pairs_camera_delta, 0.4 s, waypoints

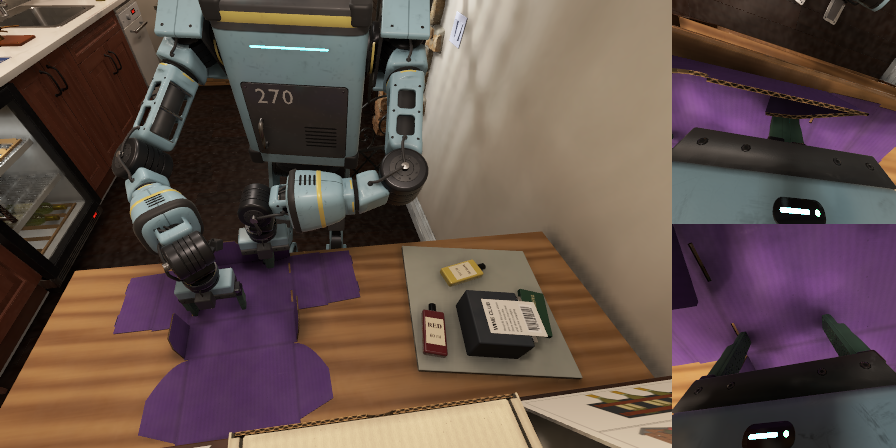R -275 196 707, -2 67 74, 99 -11 13, 99. L -173 101 784, -3 67 74, 98 -11 14, 0. Base. Camera 1495, 2 -67 -74

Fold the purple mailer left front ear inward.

R: position x=-1 y=+7 z=+9 rotation rx=+0.5 ry=-0.2 rz=+0.4 grip=+1 | L: position x=+5 y=+3 z=-3 | base forward=+0 left=+0 turn_left=+0.0
